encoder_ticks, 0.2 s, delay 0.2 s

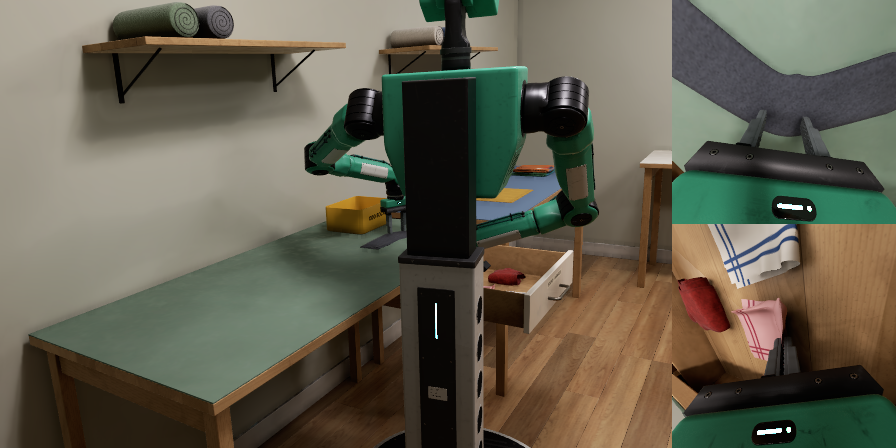R joints 43 7 -106 87 12 -82 23, 427 48 689, 50 -10 -86, -85 16 -51, 2. L joints 58 45 -77 74 72 -74 81, 646 366 822, -1 0 -100, -79 62 0, 50. Torso joints 735. Base. Camera -1440 -328 1387, 88 40 -24, 40 -91 -6
2539,2128,839,3039,2186,1113,2311,2,2710,2560,1167,2885,2863,1205,2965,50,735,0,0,2048

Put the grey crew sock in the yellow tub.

2540,2128,840,3038,2186,1114,2310,6,2702,2549,1165,2867,2854,1215,2965,50,735,0,0,2048
